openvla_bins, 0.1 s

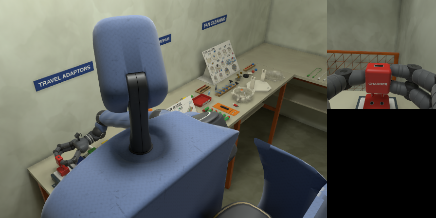R -546 266 1453, -69 51 -52, -72 -35 61, 33, tips 0 -33 159, 15 22 159, -15 22 159. Base. Camera 1134, -1 -84 -54

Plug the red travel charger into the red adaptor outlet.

129 129 129 128 128 128 31 128 128 128 128 128 128 128 128 128 128 128 128
